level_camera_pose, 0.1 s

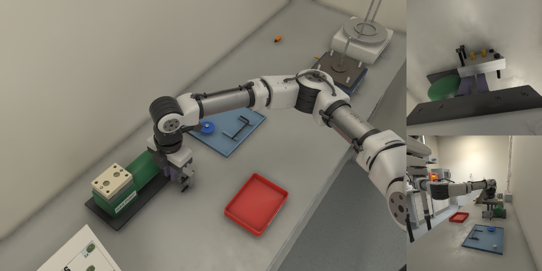R -65 830 592, 1 100 -1, 78 -1 -63, 12. Base. Camera 866, 2 75 66, 100 -3 0
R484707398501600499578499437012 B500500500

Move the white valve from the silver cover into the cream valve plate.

R483707397500600498578499437000
